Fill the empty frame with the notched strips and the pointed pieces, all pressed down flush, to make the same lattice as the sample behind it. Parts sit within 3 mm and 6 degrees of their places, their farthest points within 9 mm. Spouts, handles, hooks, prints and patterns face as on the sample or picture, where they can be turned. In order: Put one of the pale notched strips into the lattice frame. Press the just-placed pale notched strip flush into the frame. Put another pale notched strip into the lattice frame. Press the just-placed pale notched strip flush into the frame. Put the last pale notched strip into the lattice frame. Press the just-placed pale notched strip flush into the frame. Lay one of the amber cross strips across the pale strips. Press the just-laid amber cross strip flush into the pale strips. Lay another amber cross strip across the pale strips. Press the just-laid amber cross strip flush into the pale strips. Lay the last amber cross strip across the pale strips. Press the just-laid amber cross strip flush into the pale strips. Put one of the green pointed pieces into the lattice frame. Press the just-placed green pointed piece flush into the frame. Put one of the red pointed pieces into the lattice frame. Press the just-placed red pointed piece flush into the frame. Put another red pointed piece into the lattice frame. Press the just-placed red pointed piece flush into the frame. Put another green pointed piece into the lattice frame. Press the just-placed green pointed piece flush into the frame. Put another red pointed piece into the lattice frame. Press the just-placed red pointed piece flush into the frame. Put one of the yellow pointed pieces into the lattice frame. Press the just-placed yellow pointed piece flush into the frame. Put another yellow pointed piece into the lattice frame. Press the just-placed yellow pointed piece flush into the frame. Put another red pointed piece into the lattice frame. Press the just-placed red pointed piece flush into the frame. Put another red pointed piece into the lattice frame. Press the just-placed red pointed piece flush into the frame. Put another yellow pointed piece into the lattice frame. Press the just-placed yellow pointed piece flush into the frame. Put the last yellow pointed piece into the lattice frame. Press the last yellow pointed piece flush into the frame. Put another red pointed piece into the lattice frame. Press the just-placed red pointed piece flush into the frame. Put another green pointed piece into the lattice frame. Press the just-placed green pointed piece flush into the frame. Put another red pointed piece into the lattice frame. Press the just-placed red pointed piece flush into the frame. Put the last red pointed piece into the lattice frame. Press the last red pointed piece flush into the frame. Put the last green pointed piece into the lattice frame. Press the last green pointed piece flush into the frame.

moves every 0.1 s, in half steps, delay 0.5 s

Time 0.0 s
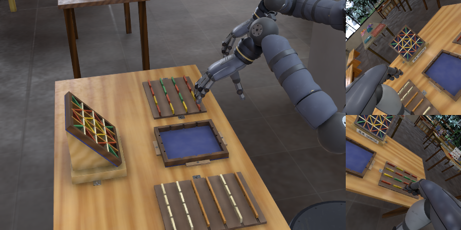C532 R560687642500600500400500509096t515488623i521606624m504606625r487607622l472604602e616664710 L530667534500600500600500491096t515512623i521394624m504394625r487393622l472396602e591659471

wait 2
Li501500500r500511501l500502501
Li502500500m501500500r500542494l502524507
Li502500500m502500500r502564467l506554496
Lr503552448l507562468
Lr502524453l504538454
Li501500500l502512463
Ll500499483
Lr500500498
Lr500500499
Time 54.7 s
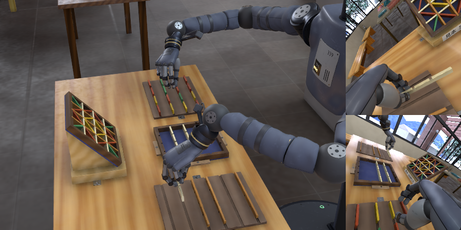C532 R498713639506594467458472414023t515528624i524566625m506567625r490540566l478539559e575675706 L499717508499600500597501523002t514462625i524446626m506444626r490459558l479459553e589675464

L534498591500502502500e464510547
L534498591e461510555
L534498593e461510559
L532498593
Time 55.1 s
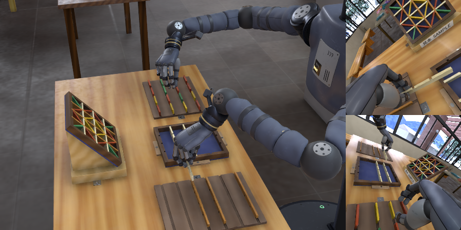C532 R498713639507594466458472414023t515528624i524566625m506567625r490540566l478539559e575675706 L507717529498600500597502523002t514462625i524446626m506444626r490458557l479459552e583678470

L532502591500502500500
L531514581
L527526565500500502500
L515534535
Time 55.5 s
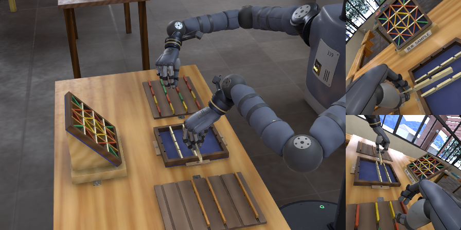C532 R498713639506594467458472414023t515528624i524566625m506567625r490540566l478539559e575675706 L515716549497600500597503522002t514462625i524446626m506444626r490458557l479459552e575680480

L503532510
L500520500e502504498
L500506498
hold
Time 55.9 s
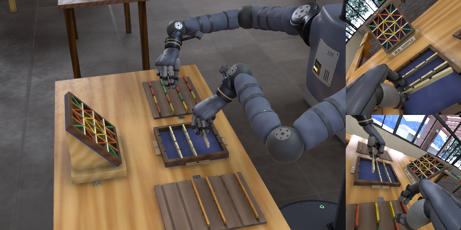C532 R498713639506594466458472414023t515528624i524566625m506567625r490540566l478539559e575675706 L522719570496600499598504521002t514462625i524446626m506444626r490458557l479459552e567684497

hold
L500502500504494504500
L500506500505490508500
L500510498
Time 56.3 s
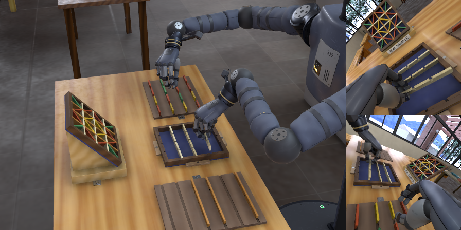C532 R497713639506594467458472414023t515528624i524566625m506567625r490540566l478539559e575675706 L522724571496600499598504522002t514462625i524446626m506444626r490458557l479459552e567686499

L500508500502498502500
L500504500
hold
hold
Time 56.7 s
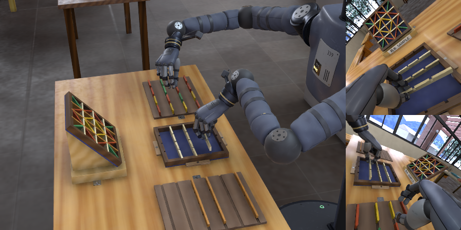C532 R498713639506594466458472414023t515528624i524566625m506567625r490540566l478539559e575675706 L522724571493600501596507525002t514462625i524446626m506444626r490458557l479459552e568687498

L500500500500498500500
L500502500
L500504500
L500504500t502490498
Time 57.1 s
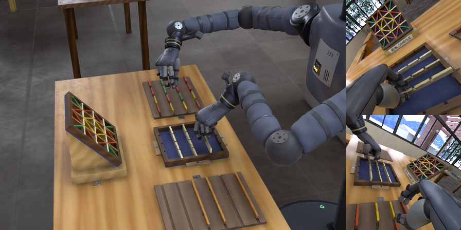C532 R498713639506594466458472414023t515528624i524566625m506567625r490540566l478539559e575675706 L522726571492600502596508526002t514462625i524446626m506444626r490458557l479459552e568688498

L500504498
hold
hold
L500504500t502487496i498508497m500506498
L500506500t503479492i497512495m500509495r500500501
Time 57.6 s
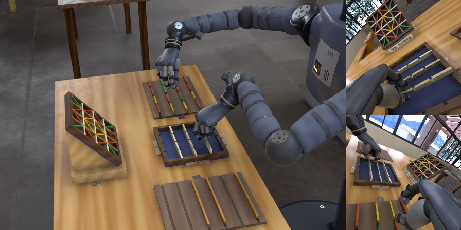C532 R498713639506594466458472414023t515528624i524566625m506567625r490540566l478539559e575675706 L522726571492600502596508527002t514462625i524446626m506444626r490458557l479459552e568688499

L500508500t504469486i496516493m499514493r499500500
L500510500r500500499l500499499
L500510500i496516493m498513493
L500510498
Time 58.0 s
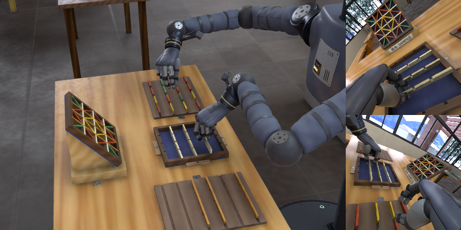C532 R498713639506594466458472414023t515528624i524566625m506567625r490540566l478539559e575675706 L522726571492600502596508527002t515462626i524446626m506444625r490458557l479459552e569689498

L500510498498500498500i497516492r500499499
hold
hold
hold
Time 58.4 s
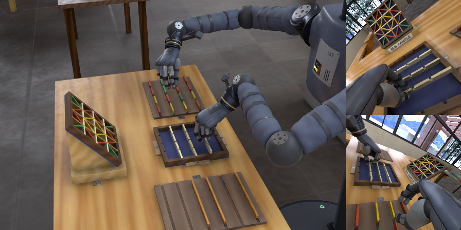C532 R498713639506594466458472414023t515528624i524566625m506567625r490540566l478539559e575675706 L522728572491600502596508527000t514461625i523447626m505445625r490458557l478458552e569689499

L500502498t505477491i501514495m502511495
L500500500t502492498i501504499m501504499
L500500500t500501500i499499500m499499500
L500498500t499502500i498498500m498498500
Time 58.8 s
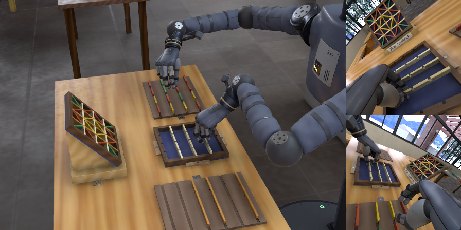C532 R498713639506594466458472414023t515528624i524566625m506567625r490540566l478539559e575675706 L522728572492600501596507527000t512461625i519446625m503445625r490457556l478458551e569689499

L500494500t500503499i499497499m499497499
L500490500500500498500t500503500i499496500m499496500
L497480506499502492500t502506499i501495500m501495500r500502503l501502502
L495474510497504484500t502504499i502497500m502498500r500501503l500501503
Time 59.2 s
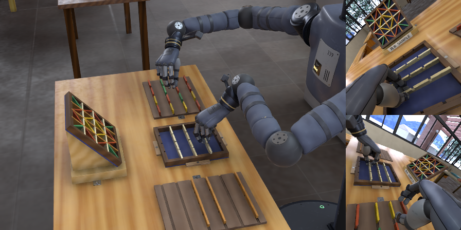C532 R498713639506594466458472414023t515528624i524566625m506567625r490540566l478539559e575675706 L522728572492600501596507527002t513462625i521446626m505445626r490457556l478458551e569689499

L497482508497504488500t502501500i503498500r500502507l501502506
Lt501499500m502501500r500500504
Li503500500r500500504l500500503
Lm501500500r500500502l500500502
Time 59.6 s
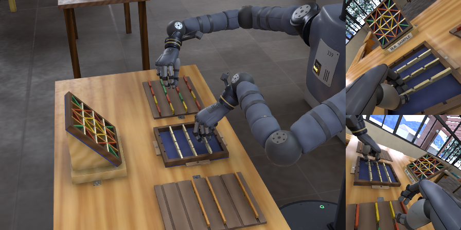C532 R498713639506594466458472414023t515528624i524566625m506567625r490540566l478539559e575675706 L522726572494600501596506527009t512465625i519442626m503441625r490457556l478458551e568689499

Lt501495500i502504500m501504500r500501503l500501502
Lt501494500i501505500m500505500
L500502498i500506500m500505500l500500501
L500504498t500495500i500506500m500505500
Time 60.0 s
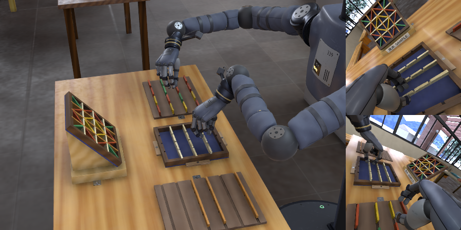C532 R498713639506594466458472414023t515528624i524566625m506567625r490540566l478539559e575675706 L522723573501600500597499525013t514467625i522439626m506440625r490459563l479460557e566686502

L500506498t500495500i500506500m500505500
L500512500t500495499i499503499m500502499e500500498
L500520500t501486495i498507497m499507497r500500498l501500498e502502496
L500522500t502480492i497511495m499510495r500500497
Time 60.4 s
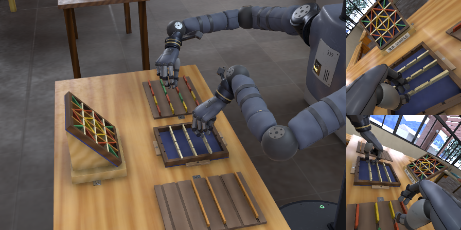C532 R498713639506594466458472414023t515528624i524566625m506567625r490540566l478539559e575675706 L522723573501600500597500525005t515463625i524443626m506443625r490460566l479461559e566686502

L502528498500500500500t502486495i499506497m500506497l501500497
L502532498t502491497i499502499m500504499r500500497
L502530498t502491497i499502499m500504498l500499498
L504524498t501493498i499501499m500503499r500499498
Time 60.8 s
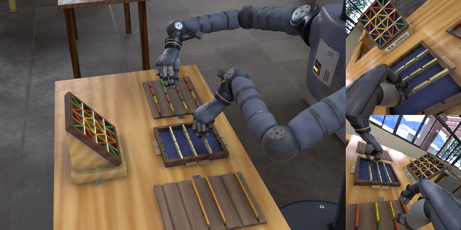C532 R498713639506594466458472414023t515528624i524566625m506567625r490540566l478539559e575675706 L522726573500600500597500525000t515458624i523450626m506448625r490460565l479461559e567687501

Lr500499500
hold
Ll500500501
L502522498i500499500m499503499
